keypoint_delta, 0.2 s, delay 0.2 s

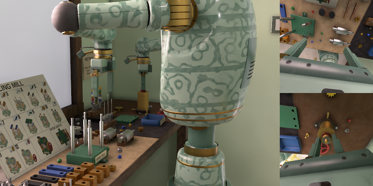R 19 356 2040, 1 100 0, -1 0 100, 33. L -133 270 1459, -1 100 0, 35 1 93, 110. Base. Camera 491, 0 19 98, 100 -1 0

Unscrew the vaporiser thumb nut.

R499500500470501511532500491 L500500500 B500500500
